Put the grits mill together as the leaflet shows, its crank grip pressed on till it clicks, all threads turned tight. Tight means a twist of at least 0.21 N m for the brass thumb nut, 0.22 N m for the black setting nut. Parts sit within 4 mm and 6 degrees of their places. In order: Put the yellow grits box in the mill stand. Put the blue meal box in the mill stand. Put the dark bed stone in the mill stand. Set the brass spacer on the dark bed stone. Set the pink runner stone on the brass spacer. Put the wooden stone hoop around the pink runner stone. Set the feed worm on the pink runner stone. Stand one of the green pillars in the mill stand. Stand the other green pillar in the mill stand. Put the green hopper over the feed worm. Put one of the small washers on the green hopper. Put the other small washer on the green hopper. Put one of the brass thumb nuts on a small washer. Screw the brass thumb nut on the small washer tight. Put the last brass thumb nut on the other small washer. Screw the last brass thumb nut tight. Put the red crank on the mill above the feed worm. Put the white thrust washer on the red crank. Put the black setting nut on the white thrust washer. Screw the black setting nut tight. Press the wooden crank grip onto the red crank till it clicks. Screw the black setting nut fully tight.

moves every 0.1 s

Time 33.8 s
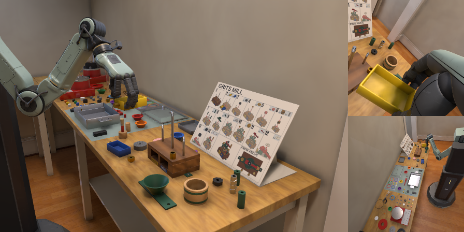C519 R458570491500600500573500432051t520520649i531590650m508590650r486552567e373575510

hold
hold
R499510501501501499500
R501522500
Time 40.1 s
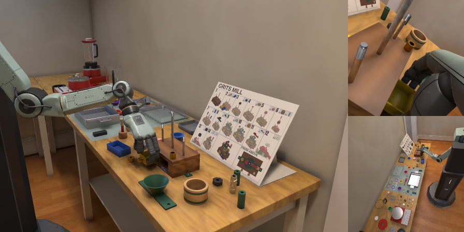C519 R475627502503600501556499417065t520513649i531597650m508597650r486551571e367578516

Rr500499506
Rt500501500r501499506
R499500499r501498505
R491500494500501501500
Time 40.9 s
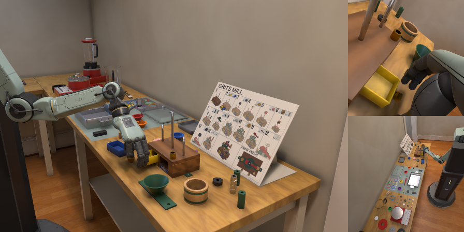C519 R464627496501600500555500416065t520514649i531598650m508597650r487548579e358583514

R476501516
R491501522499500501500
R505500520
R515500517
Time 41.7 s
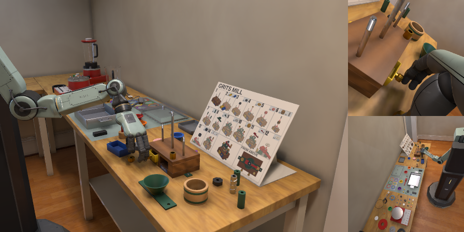C519 R466627509500600499554500416065t520514649i531598650m508597650r487548579e361581518

R507499505
R503501503
hold
R500499500
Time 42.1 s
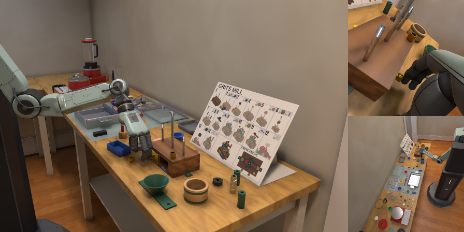C519 R468627510500600500554500416065t520514649i531598650m508597650r487548579e363580519

hold
hold
R493492498
R485485497t500501500i500498500m500498500
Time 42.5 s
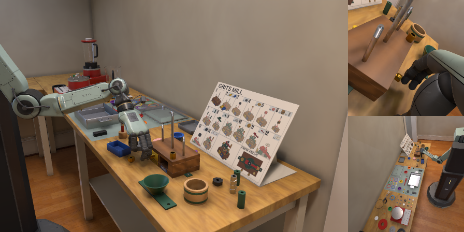C519 R467626510500600500554500416065t520514649i531598650m508597650r487548579e362581518

R475484505500499500500t500505500i500495500m500494500
R466487515500497500500t500508500i500492500m500491500
R462491524500496501500t500510500i500490500m500494500
R461495529500496501500t500509500i500494500m500494500
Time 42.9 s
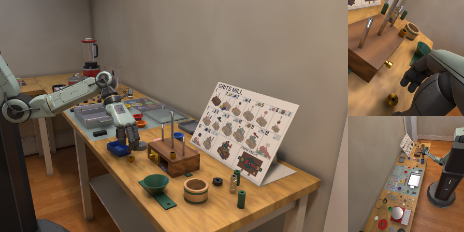C519 R453619515501600500558500418049t520521649i531590650m508589650r487548579e351585519

R461497531500495501500t500504500i500495500m500495500
R461498532501495501500t500499500i500499500m500499500
R462497531501495501500t500504499i500496499m500497499
R463497529500495501500t500502500i500499500m500499500
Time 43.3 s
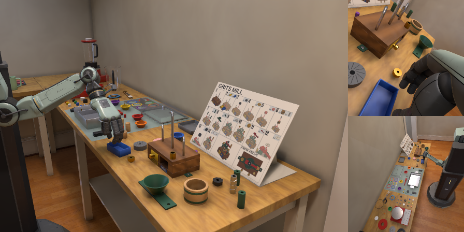C519 R436618528501600500563500423041t520525649i531585650m508586650r487548579e338589519

R467498526500496501500
R473499522501497501500
R480499516501498501500
R486499512500498501500
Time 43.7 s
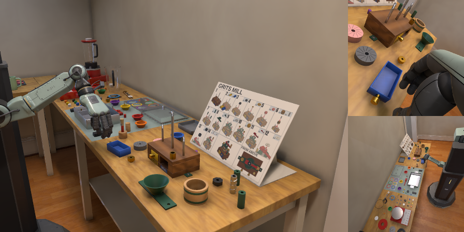C519 R424617538501600500567500426038t520527649i531585650m508585650r487548579e330590517

R493500507
R498500502
hold
hold
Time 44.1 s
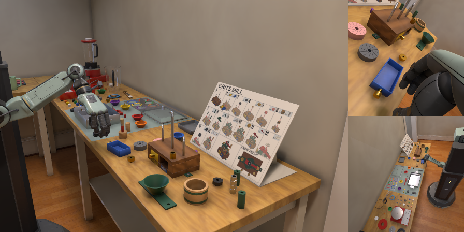C519 R422617539500600500568500427038t520527649i531585650m508585650r487548579e329590517

R508507503
R516514506
R520519508501499500500
R521520508
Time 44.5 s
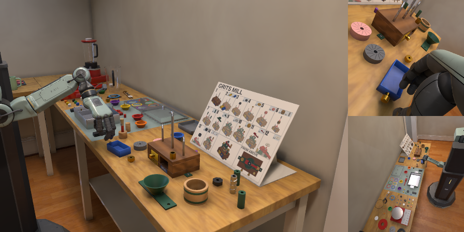C519 R428622542499600500568501427038t520527649i531585650m508585650r487548579e333589519

R515519506
R508518503
R502517501
R500515500
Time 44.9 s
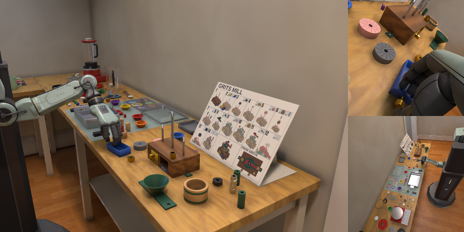C519 R432630543499600501568501427038t520527649i531585650m508585650r487548579e335589520

R499509500
hold
hold
Rt500503500i500498500m500498500
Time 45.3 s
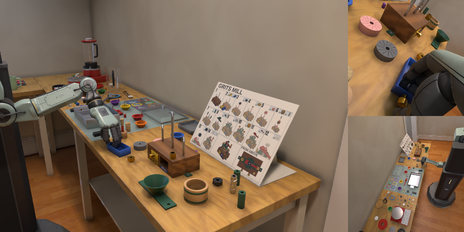C519 R432632543500600501568500427038t520527649i531584650m508584650r487548579e335589520

Rt500506500i500494500m500495500
Rt500506500m500495500
Rt499506500i500494500m500495500
Rt499505500i500493500m500495500
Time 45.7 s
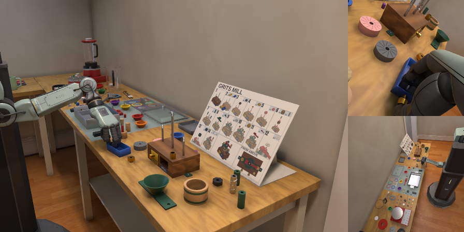C519 R432632543500600501568500427026t520534649i531580651m508578650r487548579e335589520

Rt500501500i500493500m500495500
Rt500500499i499492499m500495500
Ri499492499m500495500
Ri500493499m500499499
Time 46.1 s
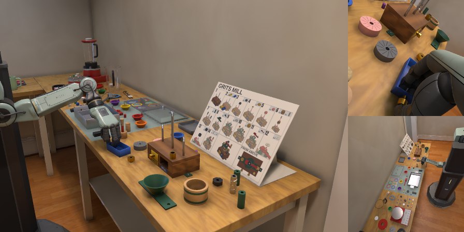C519 R432632543500600501568500427021t519533649i531572650m508573650r487548579e335589520

Rt500507499i500498499m500498499
Rt501516496i499496498m499495498r500501498
Rt502524493i498492497m499491496r500500496
Rt503525492i498489496m499490495
R500501500r500500497
